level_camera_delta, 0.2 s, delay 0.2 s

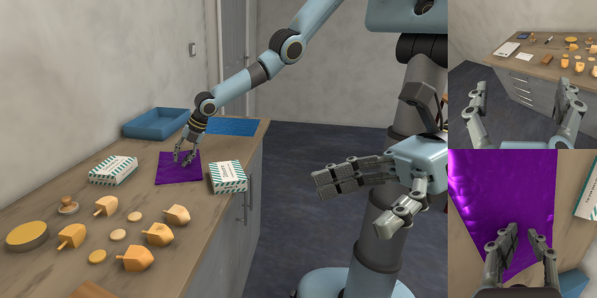R -170 452 877, -46 89 -2, -89 -46 -4, 20. L 139 215 281, -91 34 -24, -17 21 96, 104. Camera 1368, -1 42 91, 100 3 0

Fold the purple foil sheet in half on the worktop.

R518502429500499504501 L500500500
